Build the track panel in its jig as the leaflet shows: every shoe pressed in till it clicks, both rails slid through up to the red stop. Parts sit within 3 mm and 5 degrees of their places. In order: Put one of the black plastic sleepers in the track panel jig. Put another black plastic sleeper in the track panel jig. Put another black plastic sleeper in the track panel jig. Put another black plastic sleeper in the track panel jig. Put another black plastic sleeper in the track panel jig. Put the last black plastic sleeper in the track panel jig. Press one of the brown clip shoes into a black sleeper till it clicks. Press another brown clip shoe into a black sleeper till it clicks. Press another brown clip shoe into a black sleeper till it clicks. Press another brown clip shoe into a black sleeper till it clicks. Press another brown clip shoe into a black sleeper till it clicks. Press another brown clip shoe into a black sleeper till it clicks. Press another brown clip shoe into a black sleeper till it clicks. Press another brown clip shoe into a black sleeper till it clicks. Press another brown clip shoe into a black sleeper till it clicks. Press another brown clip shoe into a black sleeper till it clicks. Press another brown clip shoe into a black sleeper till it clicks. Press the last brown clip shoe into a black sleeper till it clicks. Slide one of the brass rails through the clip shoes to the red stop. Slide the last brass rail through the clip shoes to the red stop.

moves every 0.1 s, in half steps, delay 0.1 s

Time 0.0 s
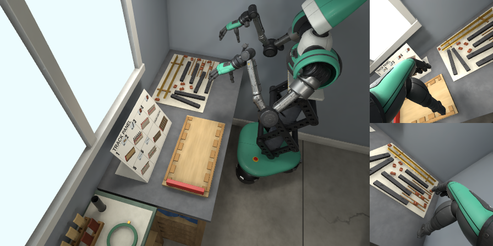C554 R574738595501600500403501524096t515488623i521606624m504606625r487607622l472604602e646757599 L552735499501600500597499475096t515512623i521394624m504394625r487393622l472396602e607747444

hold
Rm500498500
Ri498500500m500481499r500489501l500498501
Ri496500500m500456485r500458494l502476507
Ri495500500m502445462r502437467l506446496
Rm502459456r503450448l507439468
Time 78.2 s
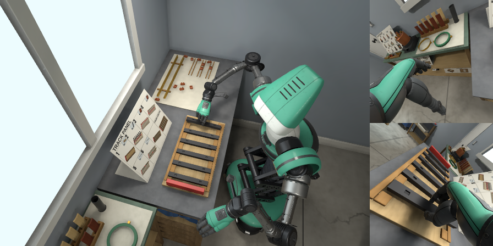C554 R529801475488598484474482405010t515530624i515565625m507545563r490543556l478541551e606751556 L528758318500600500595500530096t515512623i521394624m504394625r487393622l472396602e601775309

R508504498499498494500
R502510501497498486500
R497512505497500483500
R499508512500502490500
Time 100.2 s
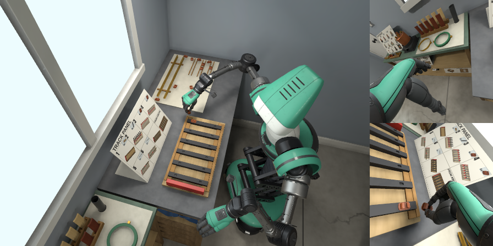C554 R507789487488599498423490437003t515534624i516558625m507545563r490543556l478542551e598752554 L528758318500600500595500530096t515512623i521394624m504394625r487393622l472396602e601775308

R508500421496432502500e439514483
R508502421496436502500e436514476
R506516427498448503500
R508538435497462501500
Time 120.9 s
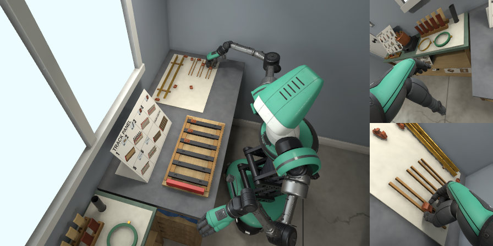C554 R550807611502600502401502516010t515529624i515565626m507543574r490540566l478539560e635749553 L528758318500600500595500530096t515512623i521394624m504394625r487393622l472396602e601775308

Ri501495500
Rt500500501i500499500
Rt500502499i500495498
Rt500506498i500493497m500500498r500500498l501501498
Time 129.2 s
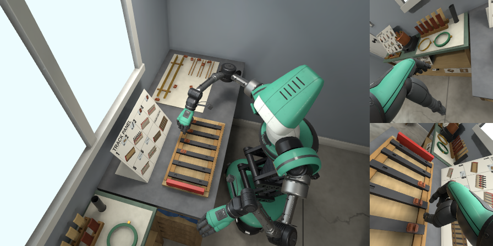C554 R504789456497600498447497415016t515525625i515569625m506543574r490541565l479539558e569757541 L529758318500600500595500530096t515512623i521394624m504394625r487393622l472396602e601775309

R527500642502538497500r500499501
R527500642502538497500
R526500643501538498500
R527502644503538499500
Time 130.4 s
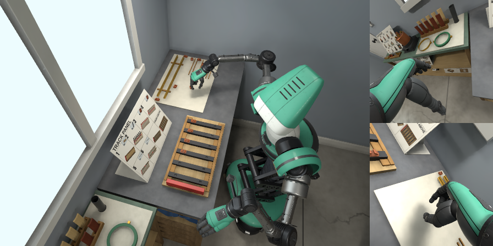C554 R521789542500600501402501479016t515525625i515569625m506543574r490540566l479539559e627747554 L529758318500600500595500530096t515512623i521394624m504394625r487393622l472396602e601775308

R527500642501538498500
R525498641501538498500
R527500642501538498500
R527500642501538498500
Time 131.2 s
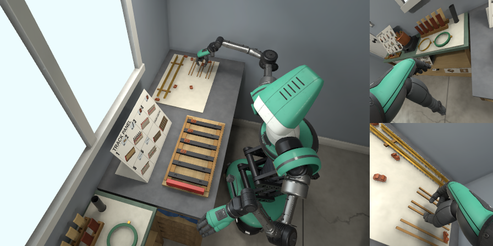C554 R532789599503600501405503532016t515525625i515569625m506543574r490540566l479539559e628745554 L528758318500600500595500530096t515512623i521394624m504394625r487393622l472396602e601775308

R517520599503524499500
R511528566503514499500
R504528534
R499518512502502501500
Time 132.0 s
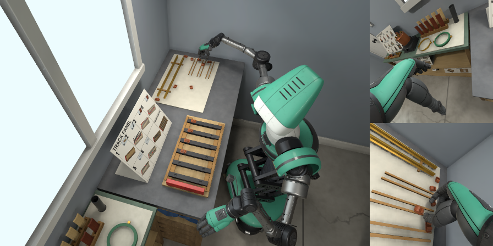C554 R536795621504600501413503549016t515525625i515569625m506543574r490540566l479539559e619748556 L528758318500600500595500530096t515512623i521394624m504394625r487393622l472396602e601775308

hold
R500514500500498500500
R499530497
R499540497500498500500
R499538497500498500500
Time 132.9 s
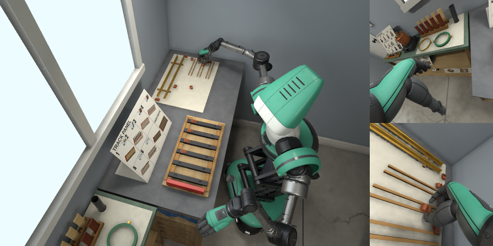C554 R536805621504600501412503547016t515525625i515569625m506543574r490540566l479539559e619749556 L528758318500600500595500530096t515512623i521394624m504394625r487393622l472396602e601775308

hold
R500502500
hold
hold
hold
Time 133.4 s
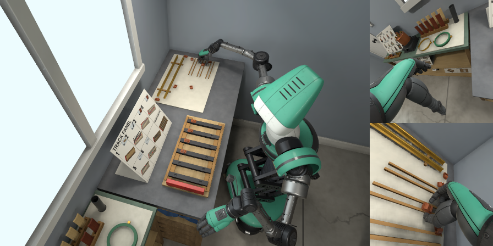C554 R536807621504600501412503547016t515525625i515569625m506543574r490540566l479539559e619749556 L528758318500600500595500530096t515512623i521394624m504394625r487393622l472396602e601775308

Rt500506500i500495500
hold
Rt500506500i500495500
Rt500506500i500494500
Rt500503499i500497499
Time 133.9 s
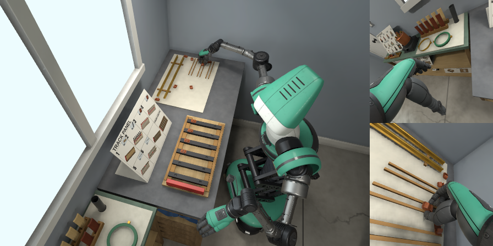C554 R536807621504600501412503547008t515531625i515565626m506543574r490540566l479539559e619749556 L528758318500600500595500530096t515512623i521394624m504394625r487393622l472396602e601775308

Rt501506498i501494498m500500499r500500499l500500499
Rt501507497i501493497m500500497r500500497l501500497
Rt501508498i501492498
R500498500m500500497r500500497l501500497
R500496500i501494499m500500497r500500497
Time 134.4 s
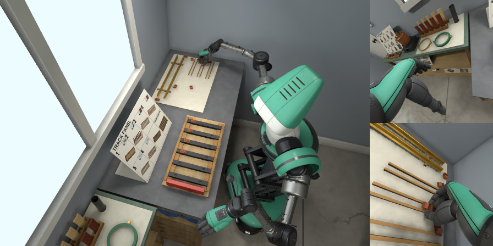C554 R536807621504600501412503547005t515533624i515562625m506543572r490540563l479539557e619749556 L528758318500600500595500530096t515512623i521394624m504394625r487393622l472396602e601775308

R500492500m500500497l500501498
R503486499t501507498i501494498m500500497r499501498
R503480499i501493498m500500497l500501498
R502478501t500504499i500496499m500501498r500501498
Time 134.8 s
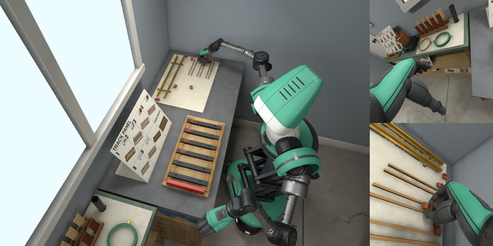C554 R536805621504600501412503547003t515534624i516561625m506544568r490540561l479540555e619749556 L528758318500600500595500530096t515512623i521394624m504394625r487393622l472396602e601775308

R500482500r500501499
R500490500
hold
hold
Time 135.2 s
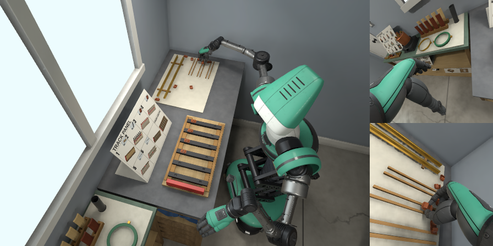C554 R536802621504600501412503547004t515534624i515561625m506544566r490541559l479540553e619749556 L528758318500600500595500530096t515512623i521394624m504394625r487393622l472396602e601775308

hold
R499476494
R497454483
R492438458502494501500
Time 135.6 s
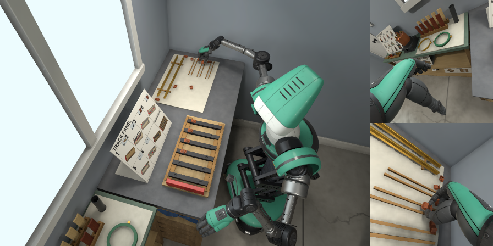C554 R536799620504600501412503547004t515534624i515561625m506545566r490541559l479540553e620749556 L528758319500600500595500530096t515512623i521394624m504394625r487393622l472396602e601775308

R488440429502486501500
R481458393502476501500t501506499i501495499
R475482367501468503500t501507498i501493498r500501499e544498492
R472498353499464502500t500508498i501492498m500500499r500501498l500501499
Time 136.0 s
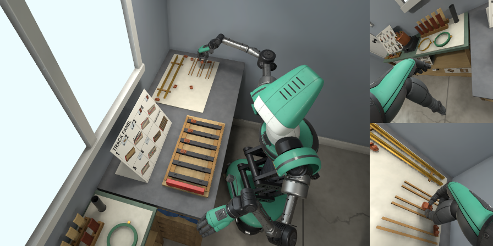C554 R533789604503600504407502536004t515534624i516561625m506545566r490541559l479540553e626745554 L528758318500600500595500530096t515512623i521394624m504394625r487393622l472396602e601775308

R470502352499462502500t500509497i501491497m500500498
R470502352499462502500t501510497i502490497m500500497r500501498l500501498
R472500350499462504500
R473500351498464503500t501510497i501490497
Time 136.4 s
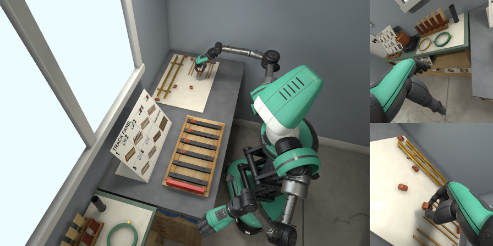C554 R527789575500600505401500511003t515535624i516560625m506545564r490543557l478542552e632745553 L528758318500600500595500530096t515512623i521394624m504394625r487393622l472396602e601775308

R473500351498464503500i501490497e488508504
R470500352498462503500e476512508
R470500352498462503500e464512510
R470500352498462503500e456510511
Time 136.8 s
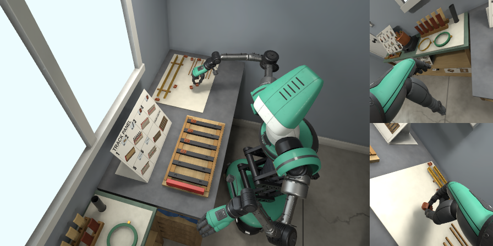C554 R521789545497600504401497486002t515535624i516560625m506544563r490543557l478542551e631746553 L528758318500600500595500530096t515512623i521394624m504394625r487393622l472396602e601775308

R472500353498464503500t501509497i501492497m500501500r499500499
R472500353498464503500t502510497i502491497
R472500353498464503500t501509497i501492497
R472500353498462503500t501508498i501493498
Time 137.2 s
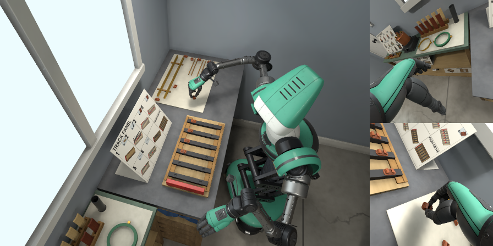C554 R515789515494600502408495462003t515535624i516560625m507545563r490543556l478542551e620748556 L529758318500600500595500530096t515512623i521394624m504394625r487393622l472396602e601775308

R471500354497462505500t501509497i501492497
R471500354497464505500t501510497i501490497
R473500356498464503500
R473498356498464503500t501509498i501492498
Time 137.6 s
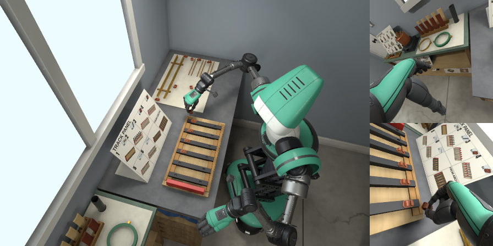C554 R509789486492600499421493439003t515535624i516560625m507545563r489543556l478542551e600752555 L528758318500600500595500530096t515512623i521394624m504394625r487393622l472396602e601775308

R471498354496464502500t501507498i501493498e381524451
R471498354495464504500t501509497i501491497e385520438
R472498353497464505500i502490497e390516427
R474500354498464503500t502510497e395518416
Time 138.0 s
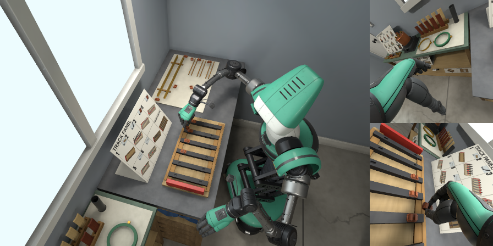C554 R503789456491599495439490421003t515535624i516560625m507545563r489543556l478542551e575757545 L528758318500600500595500530096t515512623i521394624m504394625r487393622l472396602e601775308

R471498354496464502500e401518404
R470500356496464502500e411514396
R472504360495466504500e425510391
R476518379495474504500
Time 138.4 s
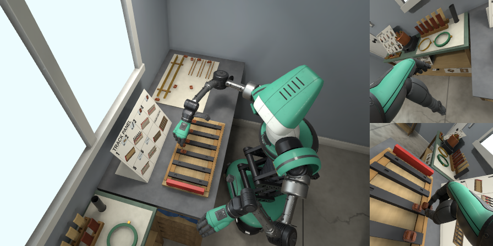C554 R497790427492599491461489409002t516535624i516560625m507545563r489543556l478542551e555761526 L528758318500600500595500530096t515512623i521394624m504394625r487393622l472396602e601775308

R481534407496482502500
R487542445
R492536473499496502500
R496522492499500502500
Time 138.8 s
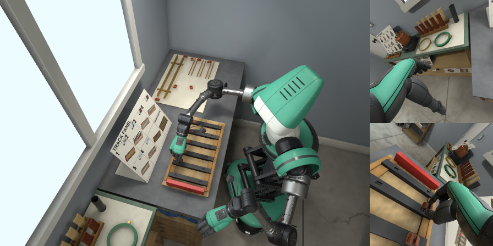C554 R494796409493599489472487405002t516535624i516560625m507545563r489543556l478542551e546764509 L528758318500600500595500530096t515512623i521394624m504394625r487393622l472396602e601775308

Rt500506498i500493498
Rt500503499i500496499m500499501r500500501l500500501
Rm500499502r500500502l501499502
R499500502m500499503r500499502
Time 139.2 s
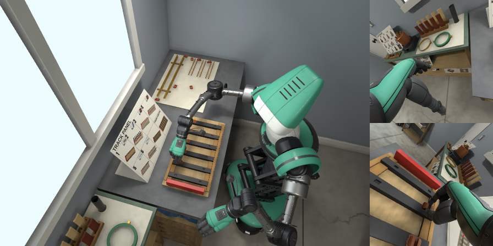C554 R493798409492599488472486405003t515535624i516560625m507545563r490543557l478542551e546765508 L528758318500600500595500530096t515512623i521394624m504394625r487393622l472396602e601775308

R499504502r500499502
R499512502501502503500
R499516502501502506500
R501514503
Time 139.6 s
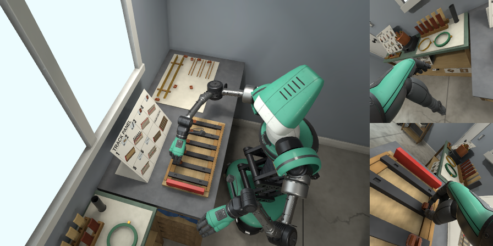C554 R493800409491599489471486405003t515535624i516560625m507544566r490542559l479541553e546765508 L528758318500600500595500530096t515512623i521394624m504394625r487393622l472396602e601775308

R503508502
R507504505
R505504503505500493500
R497506501511500483500t501505499i500495498m500500501l500500501
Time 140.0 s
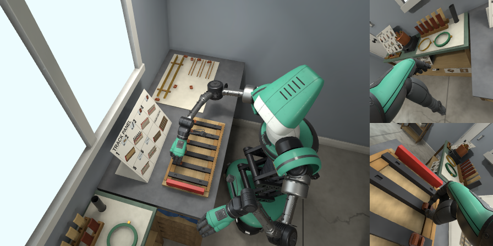C554 R494801409490599489471486405003t515535624i516561625m507544566r490542559l479541553e546766510 L528758318500600500595500530096t515512623i521394624m504394625r487393622l472396602e601775308

R493508495514500480500i501492498
R493510495511500488500t501505499m500500499r500501499l500500499
R496514499t501507498i501491497m500501498r500501498l500501498
R497518501t501509498i502490497m500501497
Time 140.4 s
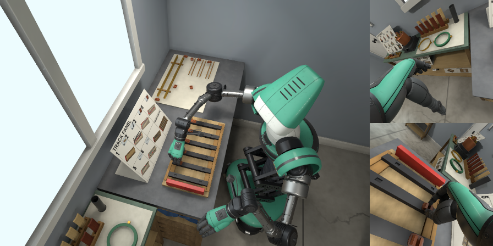C554 R493801409499600495470495405002t516535624i516560625m507544566r490542558l478541553e544765504 L529758318500600500595500530096t515512623i521394624m504394625r487393622l472396602e601775309

R497522501503502499500t501510497r500501498
Ri502490497
R496524502m500500499l500500499
Rt500511497
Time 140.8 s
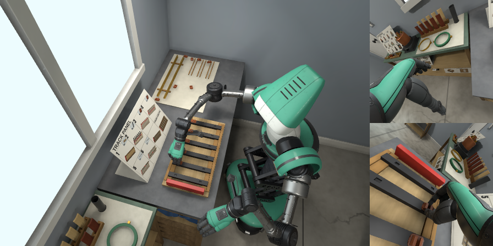C554 R493801409498600496470496405002t516535624i516559625m507545563r490543556l478542552e544764504 L529757319500600500595500530096t515512623i521394624m504394625r487393622l472396602e601775309

hold
hold
R498516503
R498508503501500498500
R498498503495498497500
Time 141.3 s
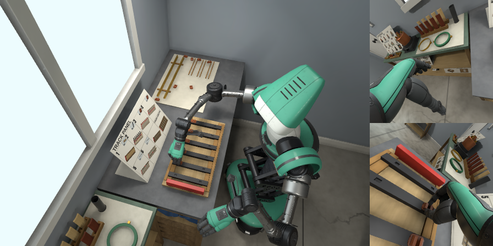C554 R493801409498600496470496405002t516535624i516559625m507545563r490543556l478541551e544765504 L529758318500600500595500530096t515512623i521394624m504394625r487393622l472396602e601775309

R499488502486498495500e504502515
R499482502482498498500
R502478501484498499500t501508497i501492497
R502486501t501505499i500495499
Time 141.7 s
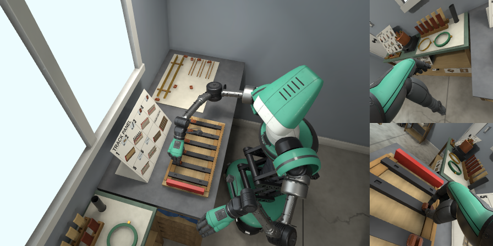C554 R493799409501599489471490405002t515536624i516560625m507545563r490543556l478541551e545765506 L528758318500600500595500530096t515512623i521394624m504394625r487393622l472396602e601775308

Rm500500501r500499501l501500501
Rm500500502
R500500500t501504498i501495498m500499503r500499502l501499502
hold
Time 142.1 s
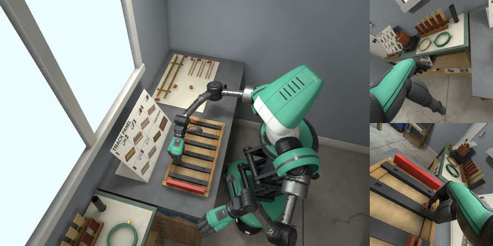C554 R493798409501599485471486405002t515535625i516560626m507545564r490542557l478541552e545766507 L528758318500600500595500530096t515512623i521394624m504394625r487393622l472396602e601775308

R500504500499502497500t500504499
R500516500499502494500i500496499m500500501r500500501l500500501
R500522500499502494500
R500516500499502497500
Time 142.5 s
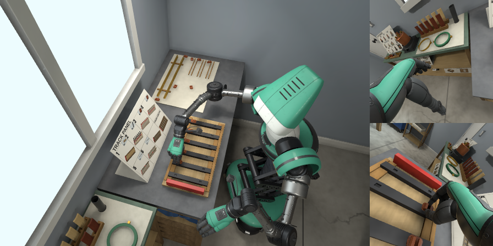C554 R493799409503599485470486406002t515534624i516560625m507544566r490542559l478540553e545766507 L529758318500600500595500530096t515512623i521394624m504394625r487393622l472396602e601775308

R502506501
R508504506
R507506505505500493500
R498508499511500483500t501505498i501494498l501500500
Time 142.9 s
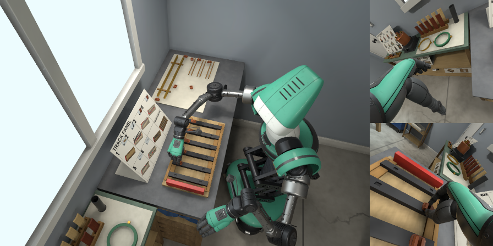C554 R494801409504599484469486406002t515535624i516560625m507544566r490542559l478541554e546767507 L529758318500600500595500530096t515512623i521394624m504394625r487393622l472396602e601775308

R495508494512500482500t501503499
R495510494511500488500t501504499i501493498
R497512498t501506498i501493498m500500499r500500499
R498514499503500499500t501508498i501493498m500500498r500500498l500501499
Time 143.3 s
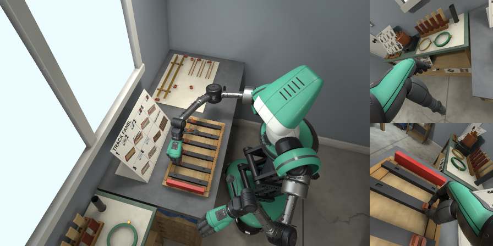C554 R493802409513599491468496405002t515535624i516560625m507544566r490542559l479541554e544766502 L528758318500600500595500530096t515512623i521394624m504394625r487393622l472396602e601775308

R498518499t501509497i501492498m500501498r500501498l500501498
Rt501510497i501491497m500501498r500501498
R499518502t501511497i501490497
R499518502l500500499
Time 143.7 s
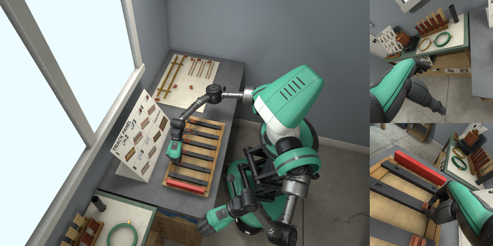C554 R493802408513599492468496405002t515535624i516559625m507545564r490543557l478542552e543766501 L529758318500600500595500530096t515512623i521394624m504394625r487393622l472396602e601775308

Rm500500499r500500499
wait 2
R499512502t501506499i501495499
R499508502t500499500i500499500
R497504501i500501500
R497502501t500498500i500502500m500500501
Rt500498500i500503500
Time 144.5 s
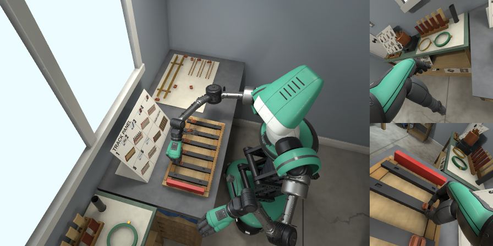C554 R493802408514599492468497405004t516533624i516559625m507545563r490543556l478541551e543766501 L529758318500600500595500530096t515512623i521394624m504394625r487393622l472396602e601775308

R498498503t500497500i500504500
R498490503t499491500i499508500m500500502r500498503l500499503
R498478503t499490500m500499506r500498506
R500462507t499495500m499499504r500498506l501498506
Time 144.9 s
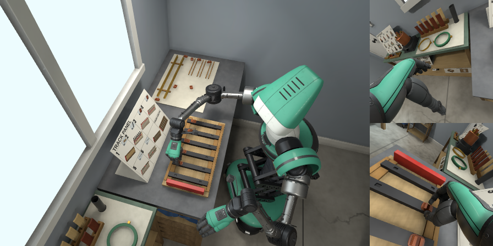C554 R493801409514599492468497405013t515528624i516566625m507545565r490541558l478541552e543765501 L528758318500600500595500530096t515512623i521394624m504394625r487393622l472396602e601775308

R503452517500502500500t500499500m499500506r500500502l501500504
R509450547501514503500r500500502l500500503e514474553
R513456581501528503500m500500502r500500502l500500502e530476588
R518472616499542504500m500500502r500499503e552482620
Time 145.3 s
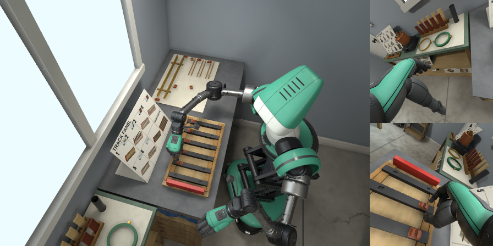C554 R493792415512599492462497407017t515525624i515569625m506544571r490541562l478540557e544762505 L528758318500600501595500530096t515512623i521394624m504394625r487393622l472396602e601775308

R520490634499552504500m500500502r500500502
R521500643501556506500r500500502l500500501
R522500641501556506500m500500502
R524500642501558506500
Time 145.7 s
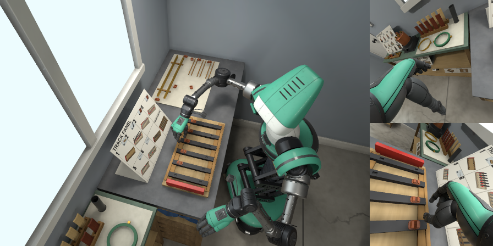C554 R497790442504599489432494427017t515525624i515569625m506544573r490540565l478540559e557759530 L528758319500600500595500530096t515512623i521394624m504394625r487393622l472396602e601775309

R524500642504558505500l501499501
R524500642504558505500
R525500641505556503500
R527500642505558503500
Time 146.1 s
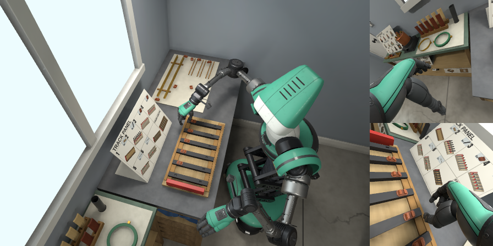C554 R502789470495599490409491459017t515525624i515569625m506544574r490540566l479539560e579756547 L528758318500600501595500530096t515512623i521394624m504394625r487393622l472396602e601775308

R527502642505558503500
R528500640506558502500
R530500641506558502500e591484516
R530500641508558503500
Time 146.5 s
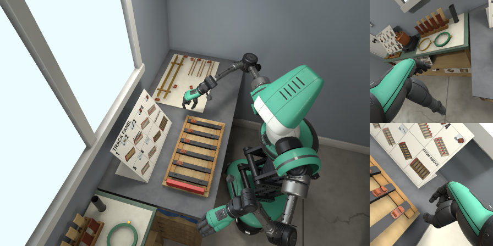C554 R508789498490599496401490497017t515525624i515569625m506544574r490540566l479539560e600752555 L529758318500600500595500530096t515512623i521394624m504394625r487393622l472396602e601775308

R531500640508558503500
R534502639507558500500
R534500639508558498500
R535500640508560498500e544494496
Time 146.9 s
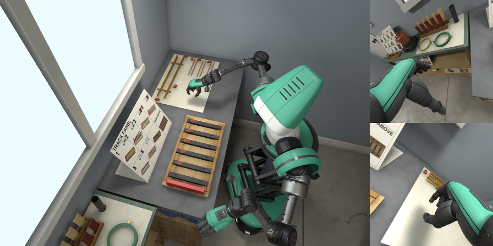C554 R514789526488599505408487536017t515525624i515569625m506544574r490540566l479539560e617749556 L528758318500600500595500530096t515512623i521394624m504394625r487393622l472396602e601775308

R536500638508560498500e532496495
R538500640508558498500e525496495
R539500638507558497500e517494497
R539500638507558497500e508496498
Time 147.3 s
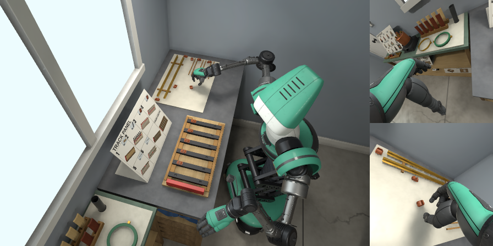C554 R522789554493599514429485569017t515525624i515569625m506544574r490540566l479539560e625747555 L528758318500600500595500530096t515512623i521394624m504394625r487393622l472396602e601775308

R541502639508558496500
R542502637506558495500
R542500637506560495500
R543500636506560495500
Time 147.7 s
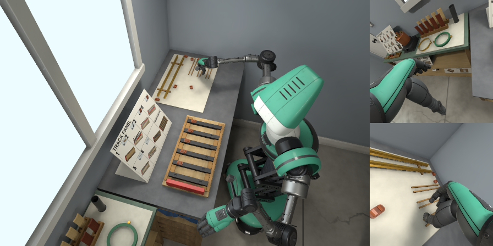C554 R531789582502598518461484591017t515525624i515569625m506544574r490540566l479539560e626746555 L528758318500600500595500530096t515512623i521394624m504394625r487393622l472396602e601775308

R545502637506558495500
R545502637505558493500
R543504633505556493500
R537514617505548493500
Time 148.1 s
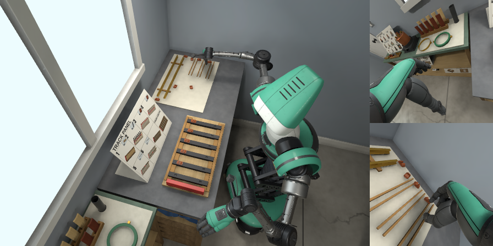C554 R541789609513597518500482598017t515525624i515569625m506544574r490540566l479539560e620747555 L529758318500600500595500530096t515512623i521394624m504394625r487393622l472396602e601775308

R530526595503536495500
R518532563502520497500
R508530534501508498500
R501520513
